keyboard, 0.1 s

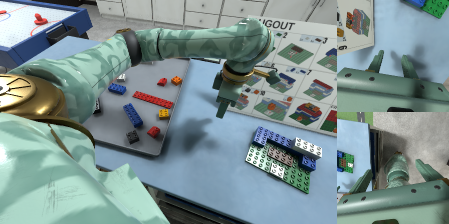R 360 148 -194, 0 100 0, 2 0 -100, 110. L 167 369 313, 2 100 1, -43 1 -90, 45. Base. Head 50 51. Camera 444, 0 78 63, 100 0 0

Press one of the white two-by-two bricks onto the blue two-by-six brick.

L> a24 w16 q1
